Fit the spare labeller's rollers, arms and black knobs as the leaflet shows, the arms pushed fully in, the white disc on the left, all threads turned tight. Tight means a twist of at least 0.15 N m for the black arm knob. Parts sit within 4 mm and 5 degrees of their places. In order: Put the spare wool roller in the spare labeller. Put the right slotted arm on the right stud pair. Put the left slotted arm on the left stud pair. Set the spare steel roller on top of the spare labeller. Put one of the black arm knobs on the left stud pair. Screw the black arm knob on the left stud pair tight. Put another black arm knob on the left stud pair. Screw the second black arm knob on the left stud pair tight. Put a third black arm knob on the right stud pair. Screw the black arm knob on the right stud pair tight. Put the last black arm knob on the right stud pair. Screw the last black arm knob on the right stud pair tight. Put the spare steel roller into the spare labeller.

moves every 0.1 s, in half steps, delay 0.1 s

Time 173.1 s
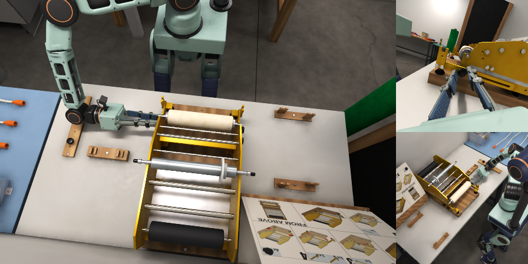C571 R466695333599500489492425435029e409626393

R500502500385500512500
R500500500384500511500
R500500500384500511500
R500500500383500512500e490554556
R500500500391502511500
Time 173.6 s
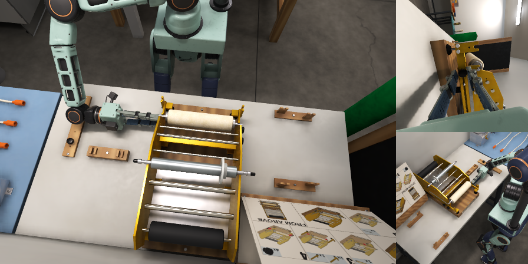C571 R466695333599500489503404527029e405635404

R500500500432502506500
R500500500477500502500
hold
R500500500500500500500
hold
R500500500510500499488
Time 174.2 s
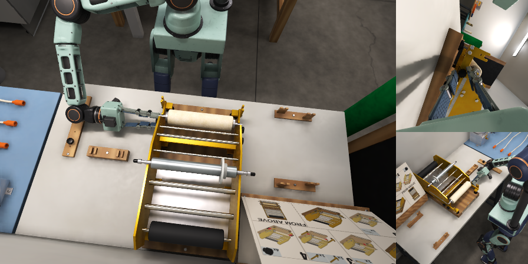C571 R466695333599500488507424564029e405643411

R500500500551500495500
R500500500594500491500
R500502500612500489500
R500502500617500488500
R498502499619500489500
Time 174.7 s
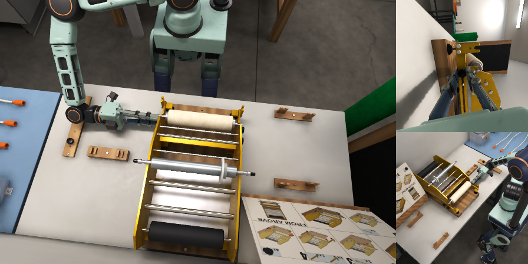C571 R466694334599499488499400500023e406632401

R498502499616498489490e517458451
R498502499618498490500
R498502499618498490500
R498504499620498492500
R498504499617498492500
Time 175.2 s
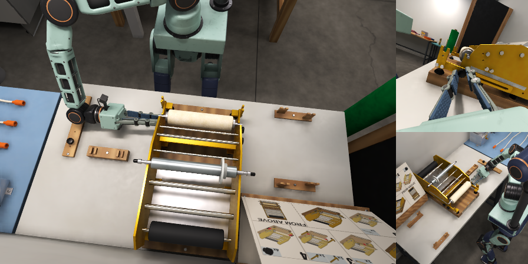C571 R466694333599498488489448416023e410624390

R499504502618498490500e527474455
R499504502616498489500
R499504502616498489500
R499502502616496489500
R499502502618496490500
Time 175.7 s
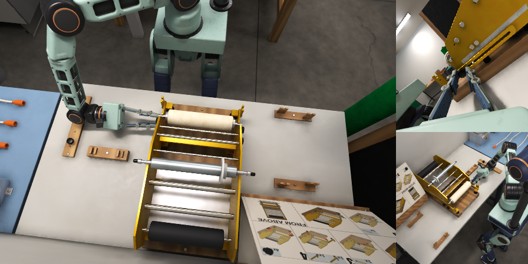C571 R466694333599498487491563423023e419617374

R498502503616498489500
R498502503616498489500e527496465
R498502503609498489500
R498500503568498494500
R498500503517498499510
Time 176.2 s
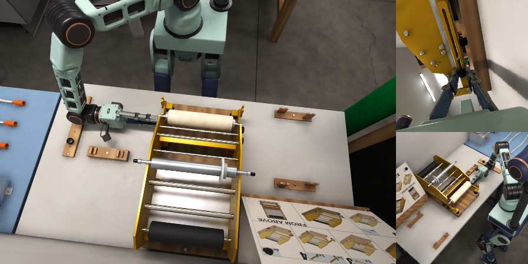C571 R466695333599499488503599515023e426616365

R498500503453500506506
R499502502405500510500
R500502500385500512500
R500500500384500513500
R500500500383500512500
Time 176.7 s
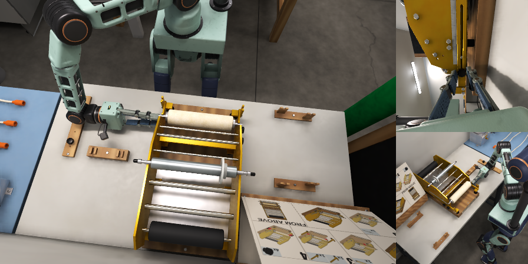C571 R466695333599499488495588452029e421616373

R500500500383498512500
R500500500383500512500e467514550
R499500502381500511500
R499500502384500511500
R501500498383500512500
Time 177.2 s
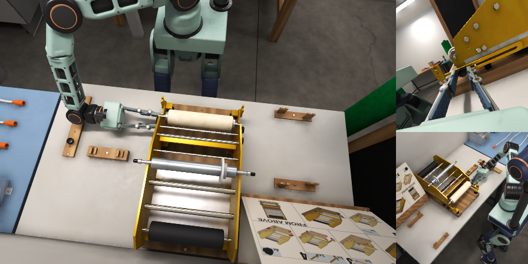C571 R466695333599499488489505401029e414620383

R500500500384500513500
R500500500385500512500
R500500500384500511500e478538552
R500502500384500511500
R500500500383500512500
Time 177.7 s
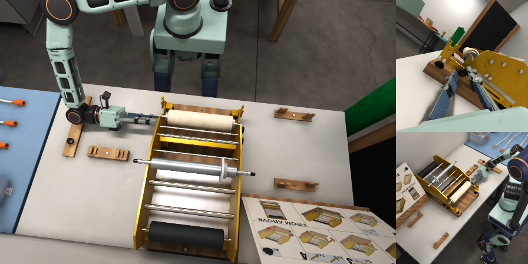C571 R466695333599500489494413452029e408628396

R500500500383500512500
R500500500384500511500e490556556
R500500500391500511500
R500500500432502506500
hold
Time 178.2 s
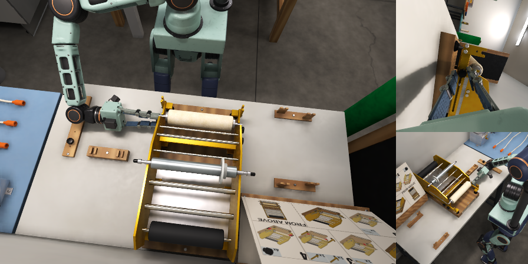C571 R466695333599500489506417556029e405641409

R500500500497500501500
hold
R500500500510500499488
R500500500551500495500
R500500500595500490500
